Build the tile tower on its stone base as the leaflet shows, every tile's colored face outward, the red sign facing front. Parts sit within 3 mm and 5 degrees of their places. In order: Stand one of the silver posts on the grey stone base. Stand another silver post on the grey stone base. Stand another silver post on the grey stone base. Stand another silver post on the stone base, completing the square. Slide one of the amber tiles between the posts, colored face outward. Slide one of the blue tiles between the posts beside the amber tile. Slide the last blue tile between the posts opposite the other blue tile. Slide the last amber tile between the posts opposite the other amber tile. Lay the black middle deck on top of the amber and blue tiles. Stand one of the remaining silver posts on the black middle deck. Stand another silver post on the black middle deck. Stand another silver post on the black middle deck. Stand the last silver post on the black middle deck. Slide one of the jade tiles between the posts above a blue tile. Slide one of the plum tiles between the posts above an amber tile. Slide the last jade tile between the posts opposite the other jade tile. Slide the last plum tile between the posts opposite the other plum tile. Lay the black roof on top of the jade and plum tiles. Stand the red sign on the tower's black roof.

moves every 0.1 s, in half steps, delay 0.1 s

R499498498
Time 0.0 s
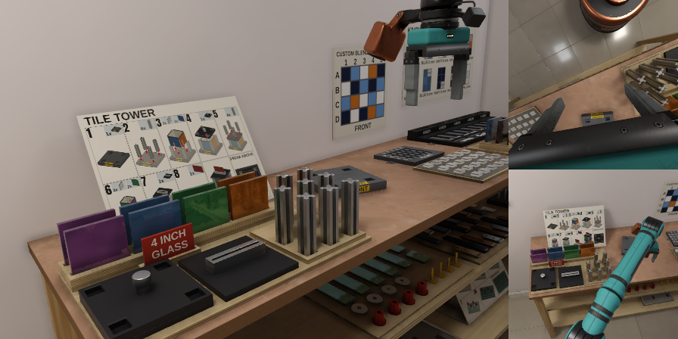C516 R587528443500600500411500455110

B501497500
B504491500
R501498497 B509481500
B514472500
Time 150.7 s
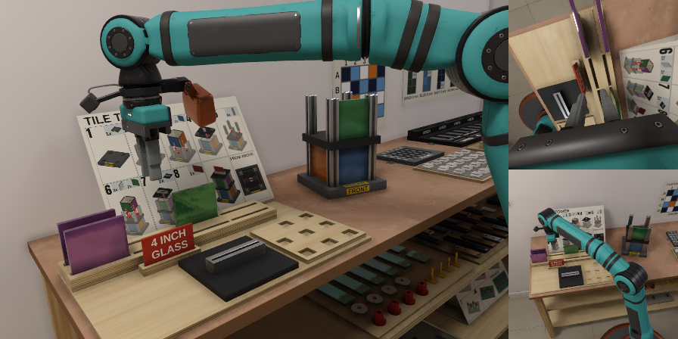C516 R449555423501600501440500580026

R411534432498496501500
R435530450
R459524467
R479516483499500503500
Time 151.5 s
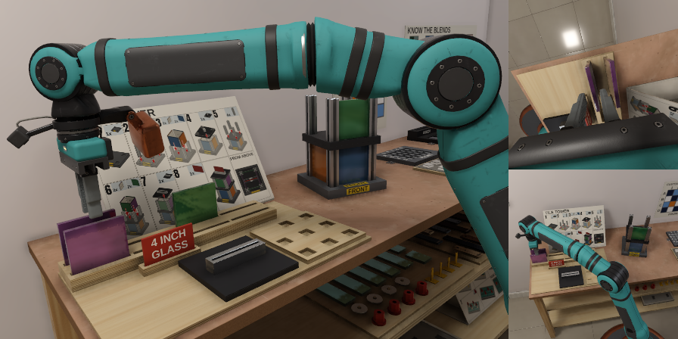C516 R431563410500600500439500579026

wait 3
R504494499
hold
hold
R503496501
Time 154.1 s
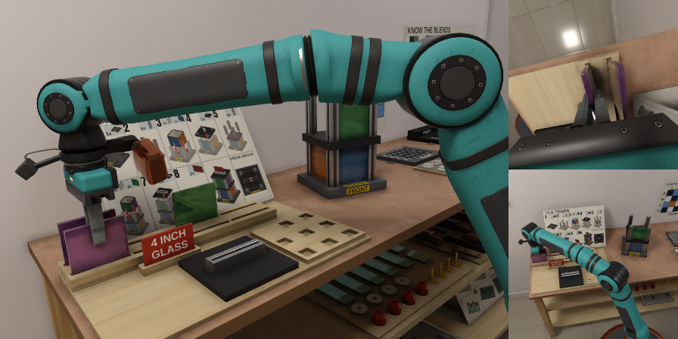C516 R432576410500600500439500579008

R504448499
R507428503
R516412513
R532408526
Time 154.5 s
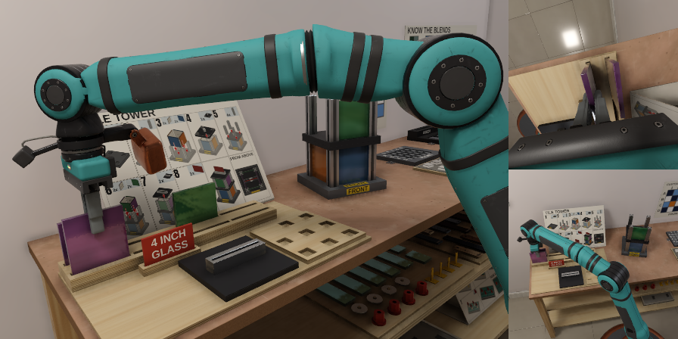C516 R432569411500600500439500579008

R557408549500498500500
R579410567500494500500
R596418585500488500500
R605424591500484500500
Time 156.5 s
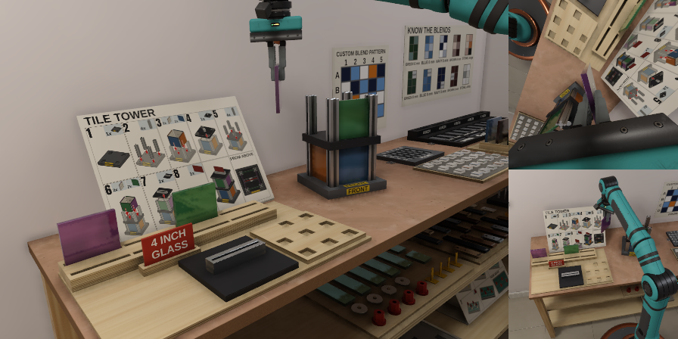C516 R519516485500600504400500509008

R625468599503464501500
R625472599503466501500
R623476600503468501500
R623480600503472498500
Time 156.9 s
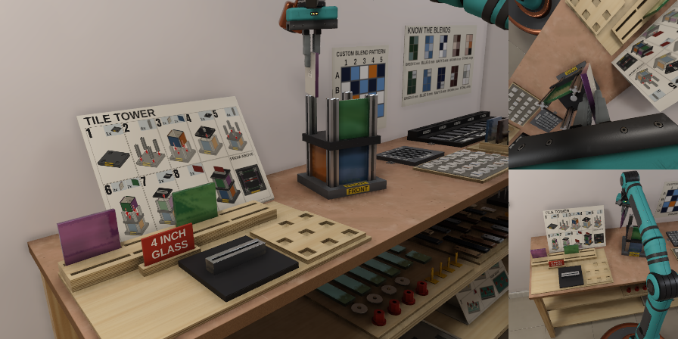C516 R540510503498600505401499487008

R620486600503476498500
R617492595503478498500
R604498582503484501500
R585506568502488499500
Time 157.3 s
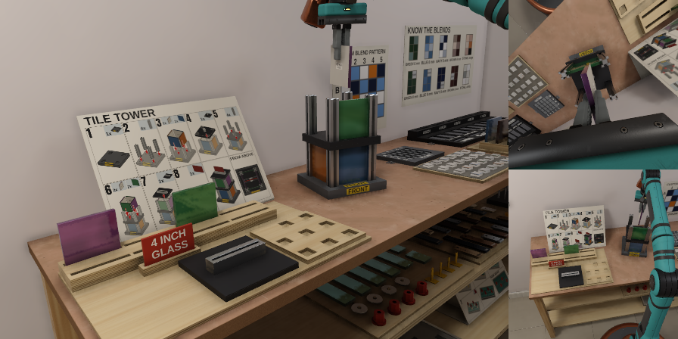C516 R563508522498600506405500470008

R556512547
R533514528502496499500
R515510512
hold
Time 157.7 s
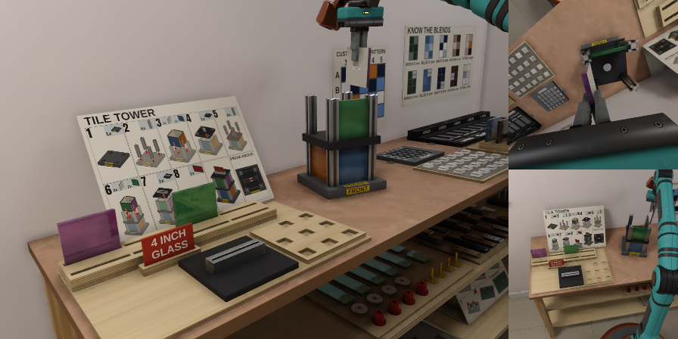C516 R573510530498600506406500466008

hold
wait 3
R501498497
R499498496
hold
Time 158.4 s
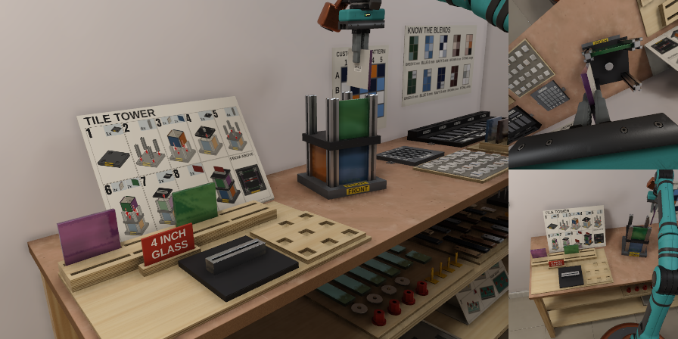C516 R573511530498600507406500466008

hold
hold
R501504497
R501510494
R502518492
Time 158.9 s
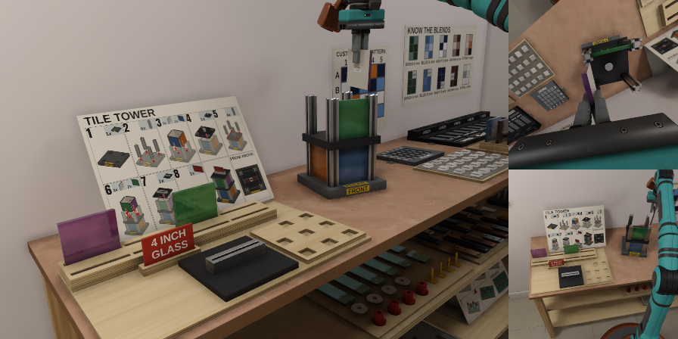C516 R573511530498600507406500466008

R503520491
R503522491
R504522492
R501522497496500498500
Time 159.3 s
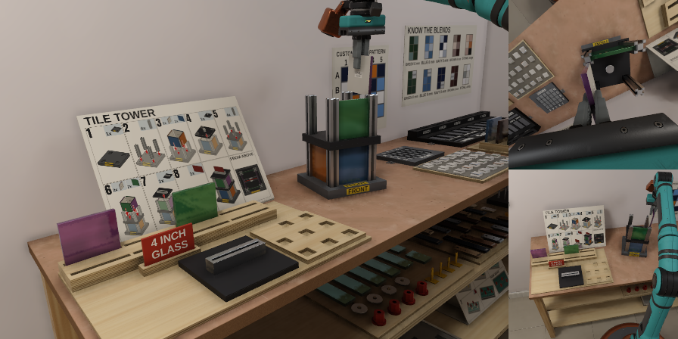C516 R573515529498600507406500466008

R499524503492500498500
R497526507491500497500
R498528508491500497500
R498534504493500497500
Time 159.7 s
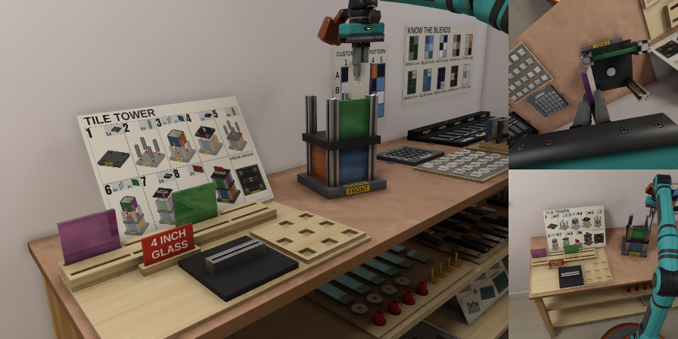C516 R573521530499600503406500466008

R500544500
R501562497
R501574497
R501572497
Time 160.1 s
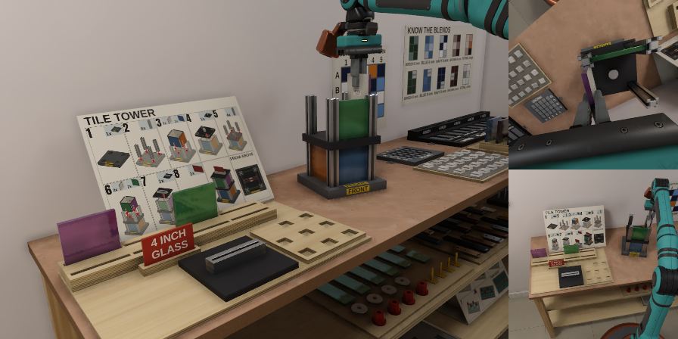C516 R573530530500600500406500466008

R501560497
R501542497
R501528497
hold
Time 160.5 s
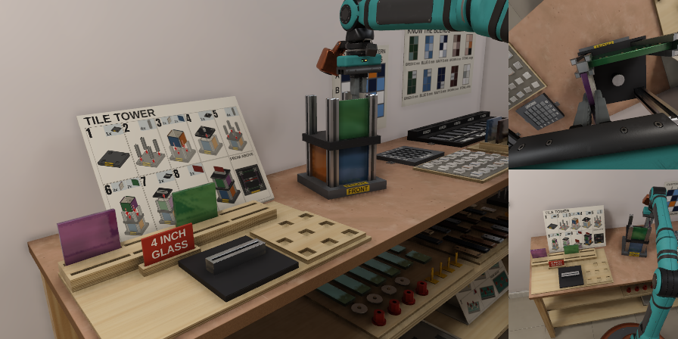C516 R573540530500600500406500466008

hold
R500502500
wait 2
R500502500500500500518
hold
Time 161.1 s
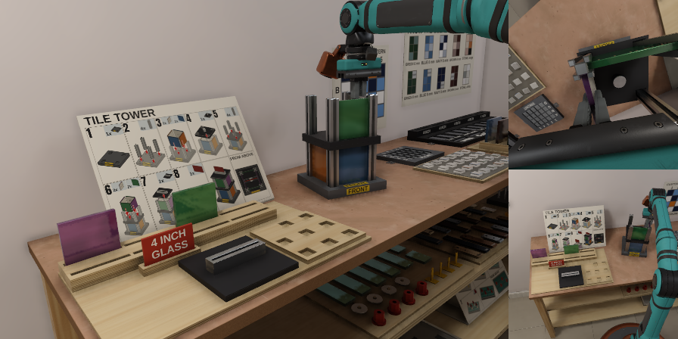C516 R573541530500600500406500466011

hold
hold
R501492497
R501482497
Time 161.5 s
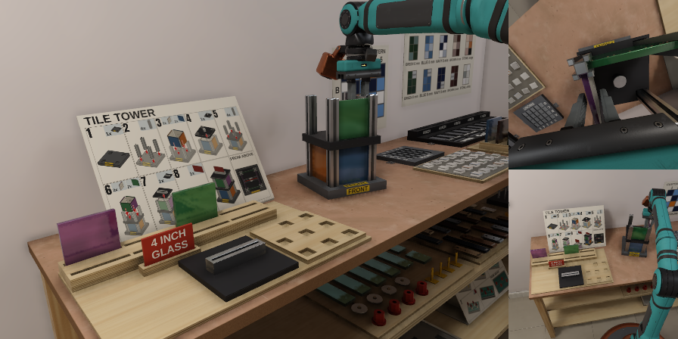C516 R573542531500600500406500466026

R501462497
R501438497
R497420495
R491414489500504500500
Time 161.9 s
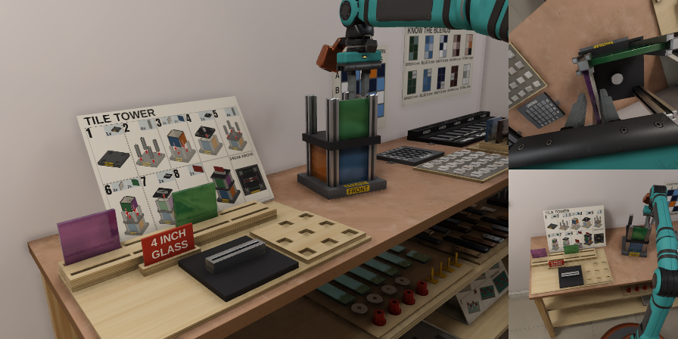C516 R573535530500600500406500466026

R477420480503508501500
R460436466503510501500
R439456449503514501500
R418478435503520501500
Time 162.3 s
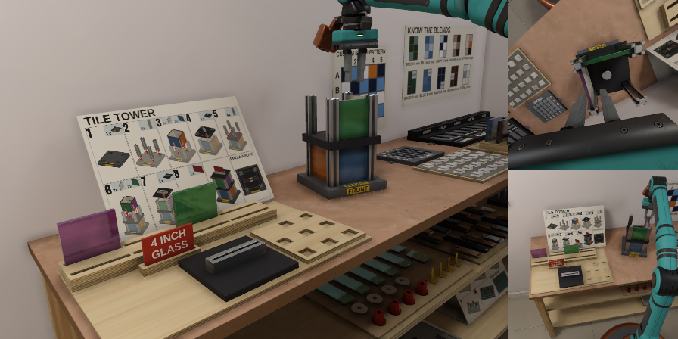C516 R568522527500600501405500470026

R400500423506528501500
R388516416507534503500
R383530412508540502500
R381540413508544502500
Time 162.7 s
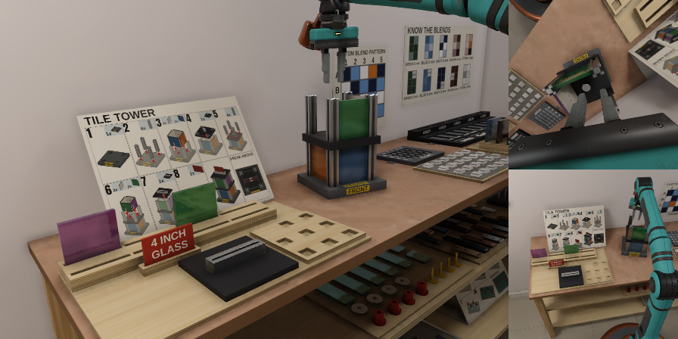C516 R551522514500600505401500487026

R381546416510546501500
R382548418510548501500
R384550417510550501500
R385554418510552501500
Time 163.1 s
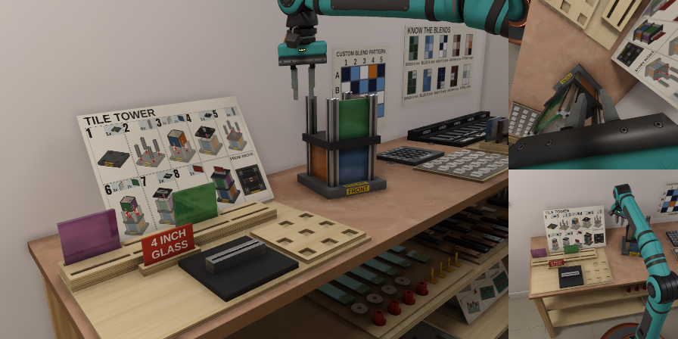C516 R530531499502599511401501516026

R385556418511552498500
R385554418509550496500
R386554417509548496500
R388552416508548497500
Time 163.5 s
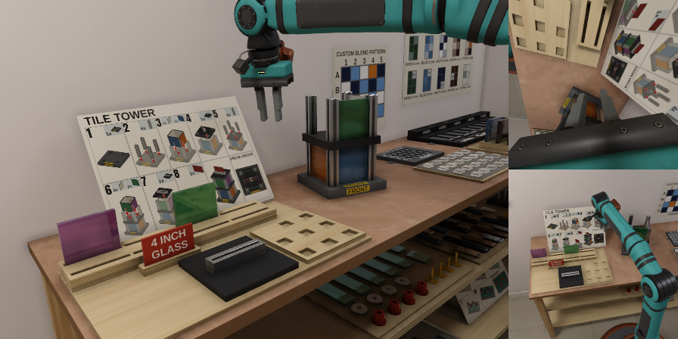C516 R509541485509598516411500546026

R389552413505544497500
R390552412505542497500
R392552411504536495500
R398550412505532497500
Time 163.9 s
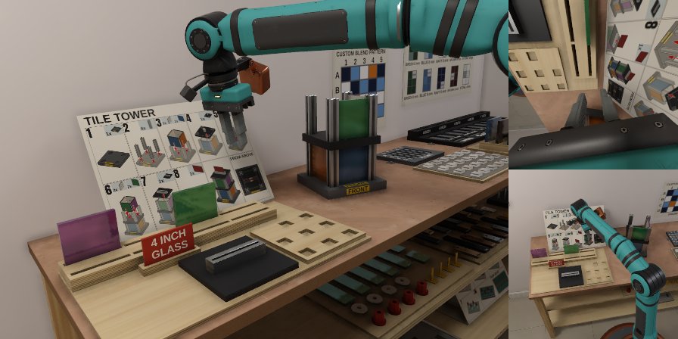C516 R487552468516597517428500570026

R409548422502524496500
R425546435501518497500
R444538453500510500500
R465530470498506501500
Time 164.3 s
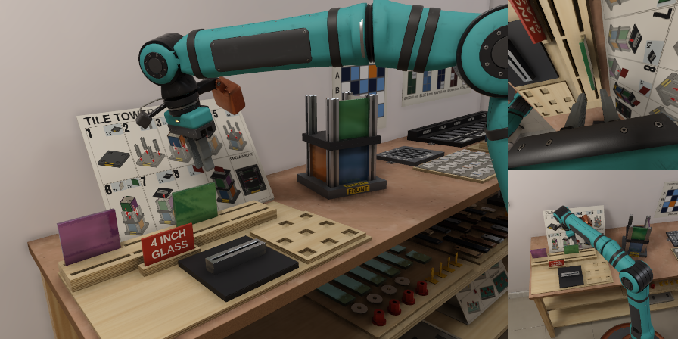C516 R472560456521596517438500578026

R484520484
hold
hold
R503496498
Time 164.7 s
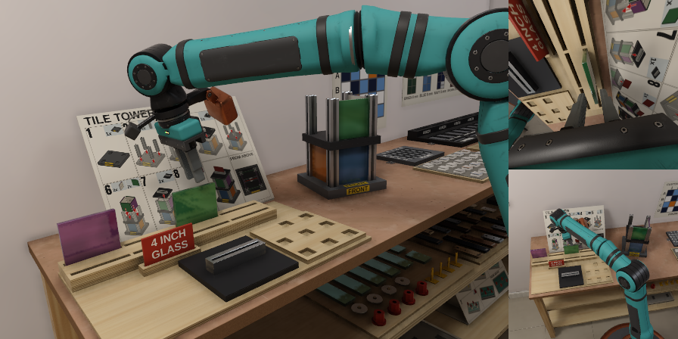C516 R469563454520597516439500579026

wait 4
R504496502
hold
hold
hold
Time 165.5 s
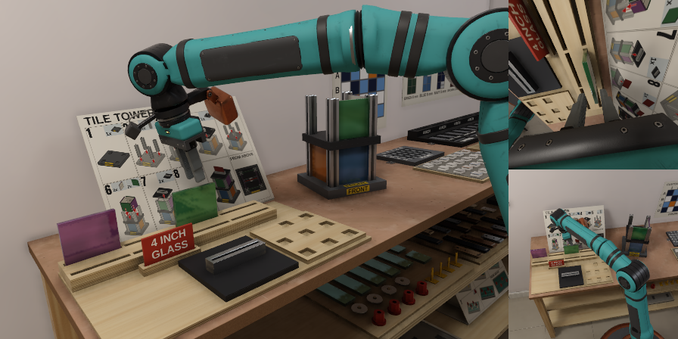C516 R470563454520597516439500579026

R503496498
hold
R503498498
R502508499
R502522499
R503544501
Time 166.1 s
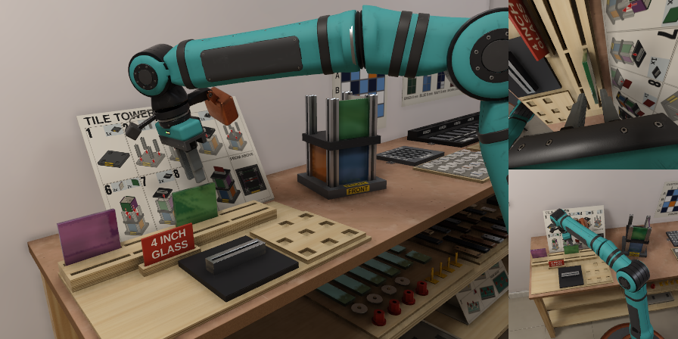C516 R470564454520597516439500579026

R504558499
R504556499
R503542498
R502522499
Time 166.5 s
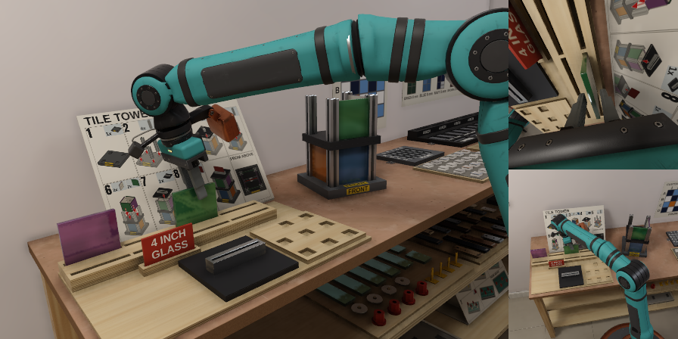C516 R470573454520597515439500579026

hold
hold
hold
R502496499502500499474
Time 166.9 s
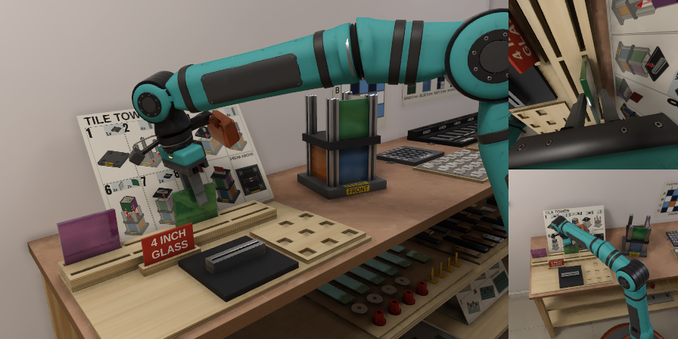C516 R470576454520597516439500579026

hold
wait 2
R504496499
R504488499
R504476499
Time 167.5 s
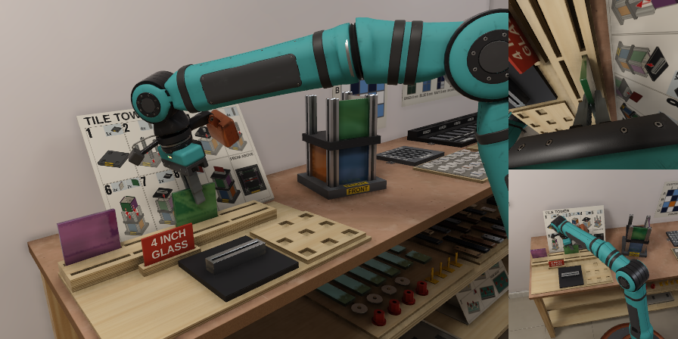C516 R470575454521596516439500579008

R502452499
R503432501501498502500
R509412506501490502500
R518400517500482500500
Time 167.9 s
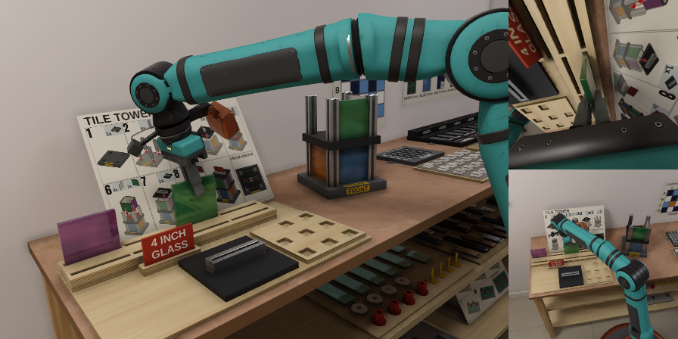C516 R470568454521596517438500578008

R533392535500468500500
R546392554500454500500
R562396571502438499500
R574400581503426501500
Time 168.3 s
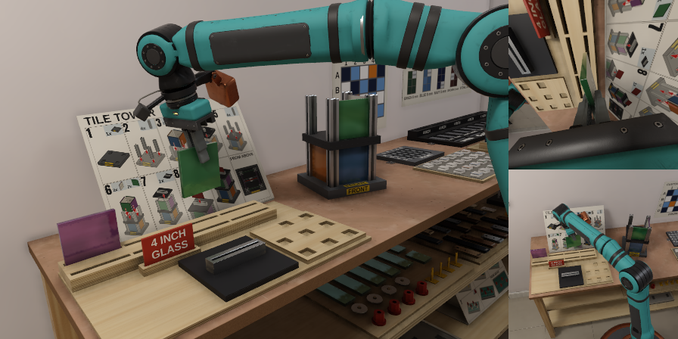C516 R475550461517597520423500563008

R580410591503416501500
R584416593503408501500
R585424595504402499500
R585430590506400501500
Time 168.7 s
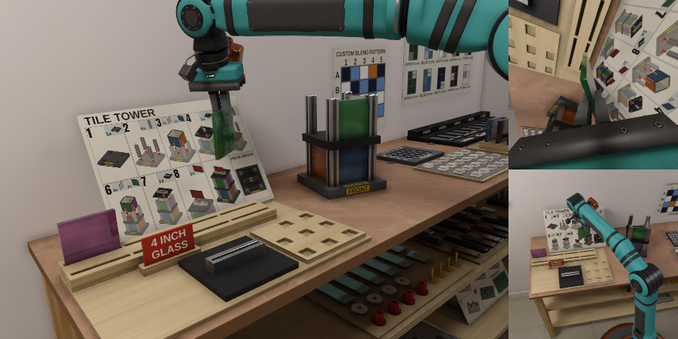C516 R489535477505596526401500517008

R585434587504398502500
R586438585504398502500
R585440583504398502500
R586444582504398502500
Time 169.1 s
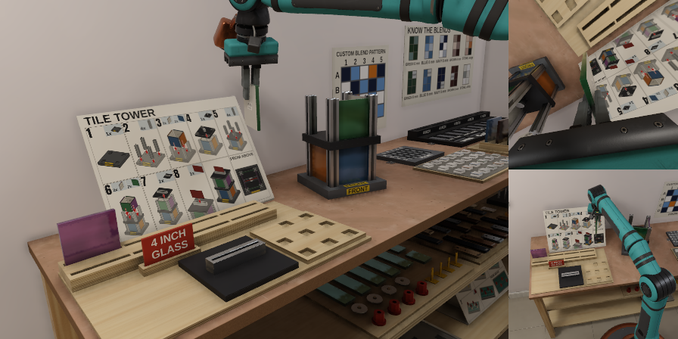C516 R503524492487596525410500456008

R591448581502398503500
R596452585502398503500
R600458587501400502500
R602460591501402502500
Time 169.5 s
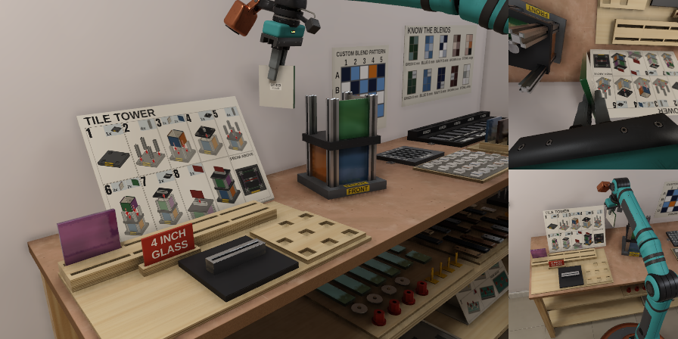C516 R516516505474595516446500416008

R606466593501410502500
R607470594499416503500
R604478589500430500500
R595484583500442500500
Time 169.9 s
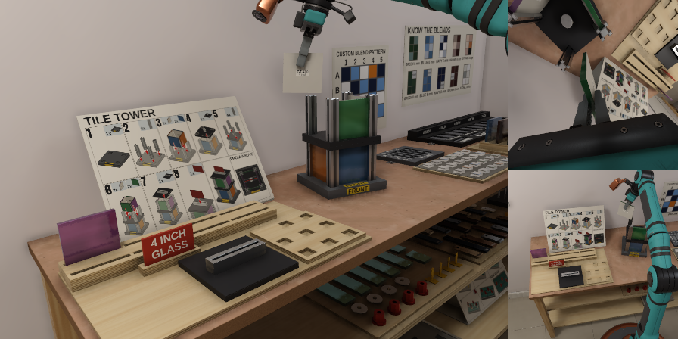C516 R534510521468595500500500400008

R580492572500456500500
R566498559499468498500
R546506539499482498500
R526510521499490498500
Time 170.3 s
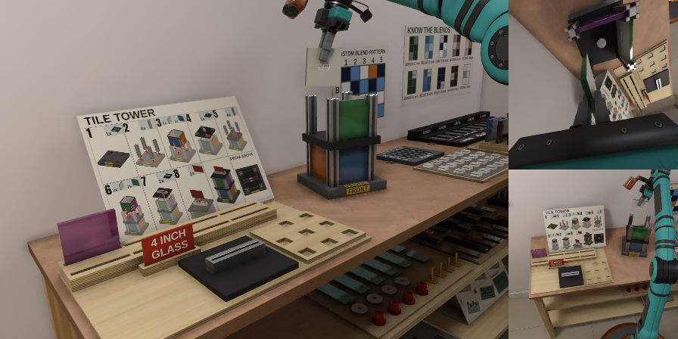C516 R551508536469594490532500405008

R512508507
hold
R500500500
hold
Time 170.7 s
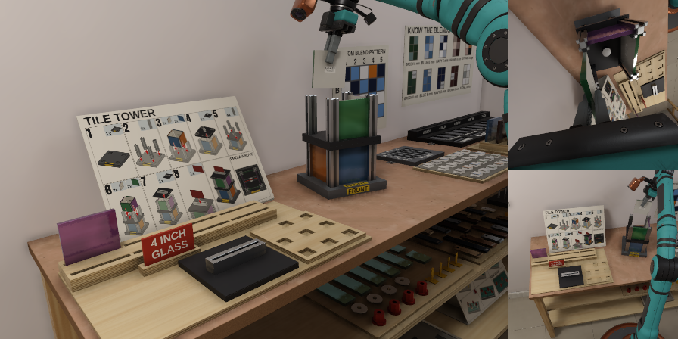C516 R553510538469594489534500406008

hold
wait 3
R499496496
R499498496
hold
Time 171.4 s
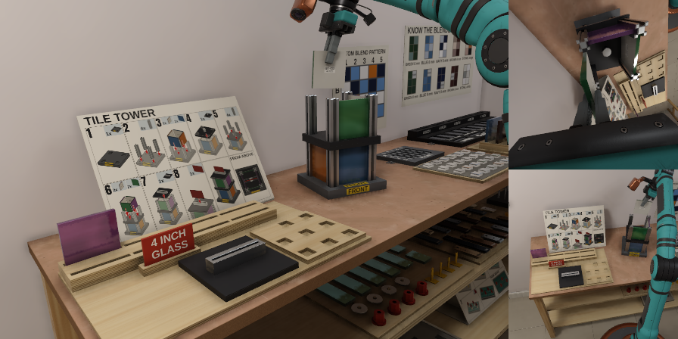C516 R553510538469595489534500406008

hold
R501496497
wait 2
R502502499
R504510499502498499500
R507518500
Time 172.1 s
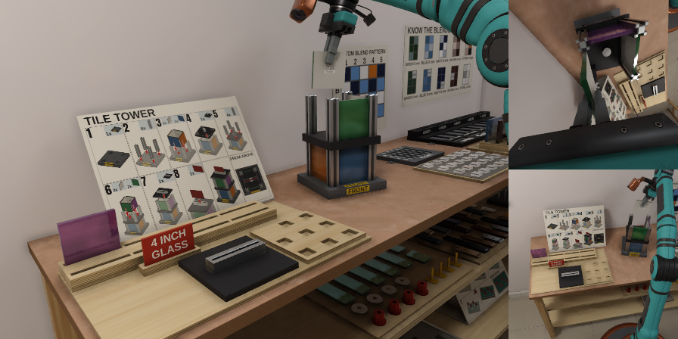C516 R553511538470595489534500406008

R507520500
R507520500
R506520498
R502522496501500497500
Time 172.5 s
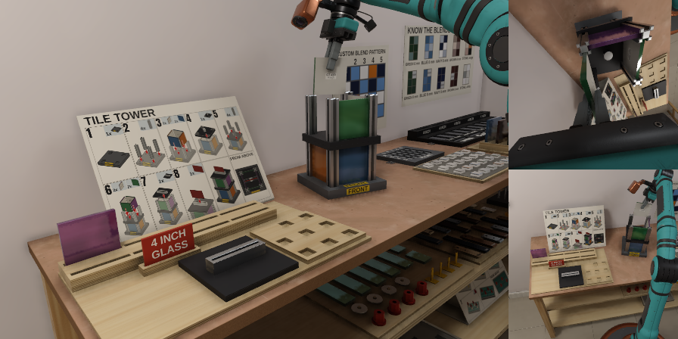C516 R554516539470595489535500406008

R497524495503500493500
R492528496505500489500
R489530495505500489500
R495536496
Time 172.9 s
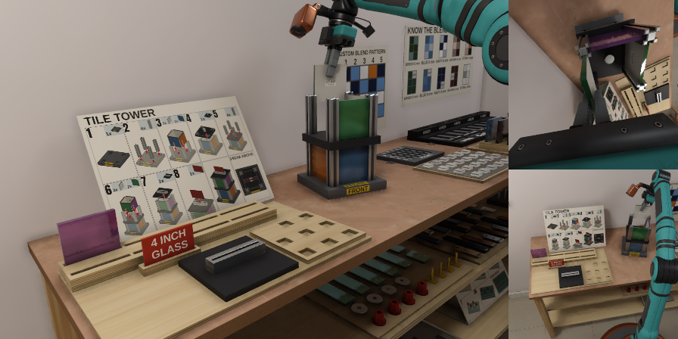C516 R553520538474596490535500406008

R498544497
R501562497
R501574497
R501572497
